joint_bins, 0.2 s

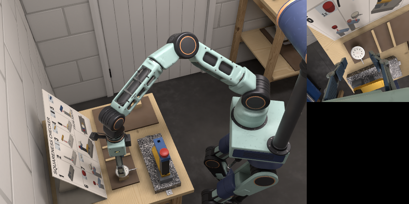R joints 2 50 53 83 -41 68 41, 519 281 111, -1 0 -100, 28 -96 0, 75. Torso joints 370. Base. Camera 242 964 1295, 13 -64 -75, -99 -16 -3

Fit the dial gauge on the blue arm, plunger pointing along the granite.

129 135 130 132 118 122 114 139 127 128 128 128
